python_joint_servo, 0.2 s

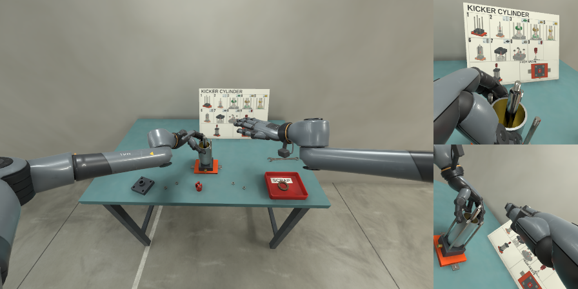R joints 83 88 -102 125 28 -12 67, 579 -136 239, 26 23 -94, 73 59 35, 28, tips 58 103 74, 33 142 96, 6 153 101, -22 144 97. L joints 64 60 -84 97 47 -14 95, 663 61 147, -1 -69 -72, -100 2 -1, 49, tips 17 -15 123, 27 -80 125, 6 -80 124, -14 -43 56. Torso joints 675. Base. Head 0 42. Camera 134 0 637, 74 0 -67, 0 -100 0
right.servo_j([1.456, 1.532, -1.774, 2.174, 0.495, -0.208, 1.175])
right.gripper.move(0.028)
right.move_thumb(0.058, 0.103, 0.074)
right.move_index(0.033, 0.142, 0.096)
right.move_middle(0.006, 0.153, 0.101)
right.move_ring(-0.022, 0.144, 0.097)
left.servo_j([1.117, 1.046, -1.475, 1.700, 0.827, -0.241, 1.651])
left.gripper.move(0.049)
left.move_thumb(0.017, -0.015, 0.123)
left.move_index(0.027, -0.080, 0.125)
left.move_middle(0.006, -0.080, 0.124)
left.move_ring(-0.014, -0.043, 0.056)
torso.move(0.675)
base.move(0.000, 0.000, 0.000)
head.move(0.001, 0.733)

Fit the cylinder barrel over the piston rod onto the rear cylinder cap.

right.servo_j([1.455, 1.533, -1.774, 2.175, 0.494, -0.208, 1.176])
right.move_thumb(0.057, 0.103, 0.074)
right.move_index(0.034, 0.142, 0.096)
right.move_ring(-0.022, 0.144, 0.098)
left.servo_j([1.103, 1.041, -1.462, 1.702, 0.809, -0.247, 1.657])
left.gripper.move(0.034)
left.move_thumb(0.018, -0.039, 0.118)
left.move_index(0.025, -0.066, 0.123)
left.move_middle(0.006, -0.068, 0.122)
left.move_ring(-0.013, -0.043, 0.056)
head.move(0.002, 0.733)
